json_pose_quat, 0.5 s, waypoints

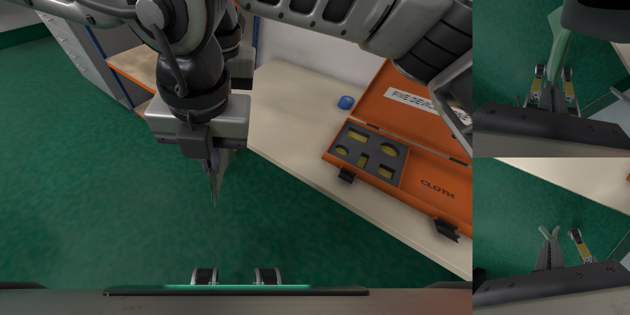R 399 27 226, 0 0 -100, -11 -99 0, 4. L 275 41 226, 0 0 -100, -10 -99 0, 4. Base. Head 0 54. Camera 116 0 465, 59 0 -81, 0 -100 0
{"right": {"position": [0.399, 0.027, 0.226], "rotation": [0.000, -0.999, 0.053, 0.001], "gripper": 0.004}, "left": {"position": [0.275, 0.041, 0.226], "rotation": [0.000, -0.999, 0.052, 0.001], "gripper": 0.004}, "base": [0.000, 0.000, 0.000], "head": [-0.001, 0.941]}

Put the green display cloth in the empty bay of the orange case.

{"right": {"position": [0.397, 0.025, 0.226], "rotation": [-0.001, -0.999, 0.054, -0.002], "gripper": 0.000}, "left": {"position": [0.273, 0.039, 0.226], "rotation": [0.001, -0.999, 0.051, 0.000], "gripper": 0.006}, "base": [-0.111, 0.013, -0.248]}
